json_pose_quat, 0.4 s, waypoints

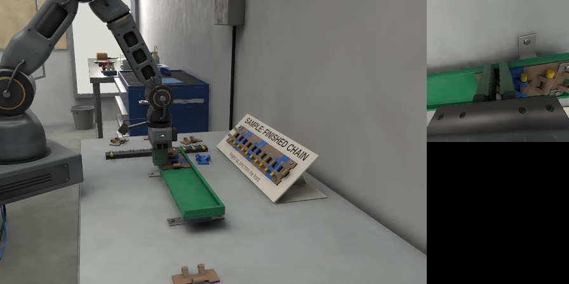R 389 -162 69, 0 0 -100, 49 87 0, 10. Base. Camera -300 -1019 459, 70 65 -29, 69 -72 2
{"arm": {"position": [0.389, -0.162, 0.069], "rotation": [0.002, -0.253, -0.967, -0.001], "gripper": 0.010}, "base": [0.000, 0.000, 0.000]}

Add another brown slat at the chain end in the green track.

{"arm": {"position": [0.389, -0.162, 0.073], "rotation": [0.001, -0.253, -0.967, 0.000], "gripper": 0.032}}
